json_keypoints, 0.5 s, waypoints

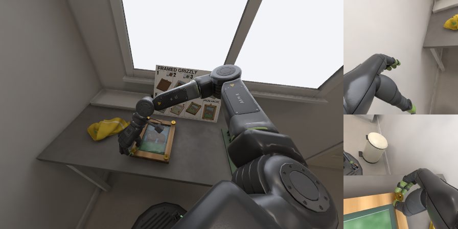R 398 -80 49, 0 0 -100, -14 99 0, 16, tips 14 30 124, 24 60 125, 6 63 125, -10 43 56, -22 42 51. L 298 407 348, 0 0 -100, -100 0 0, 96, tips 15 12 123, 21 -106 124, 4 -106 125, -13 -107 122, -28 -104 102. Base. Head -36 41. Camera 108 -49 541, 55 -45 -71, -59 -81 6
{"right": {"points": [398.5, -80.0, 168.7, 400.8, -97.5, 48.6, 395.7, -61.8, 48.8], "thumb": [14.3, 30.3, 124.1], "index": [23.7, 60.1, 125.0], "middle": [5.5, 62.5, 125.3], "ring": [-9.7, 43.5, 55.5], "little": [-22.0, 41.9, 50.8]}, "left": {"points": [297.5, 407.6, 468.3, 239.5, 407.4, 348.3, 355.5, 407.4, 348.3], "thumb": [15.0, 12.0, 123.1], "index": [21.1, -105.6, 124.2], "middle": [4.0, -106.2, 125.3], "ring": [-12.6, -106.9, 121.5], "little": [-28.2, -104.4, 102.2]}, "base": [0.0, 0.0, 0.000], "head": [-0.630, 0.707]}

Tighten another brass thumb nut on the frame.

{"right": {"points": [398.2, -80.4, 169.2, 401.0, -101.1, 49.2, 395.5, -59.2, 49.3], "thumb": [14.3, 27.8, 124.0], "index": [23.6, 63.6, 124.6], "middle": [5.7, 66.1, 124.9], "ring": [-9.8, 43.0, 55.6], "little": [-21.4, 41.1, 51.4]}, "left": {"points": [298.0, 407.7, 468.1, 240.0, 407.6, 348.1, 356.0, 407.6, 348.1]}, "base": [0.0, -0.1, 0.000]}
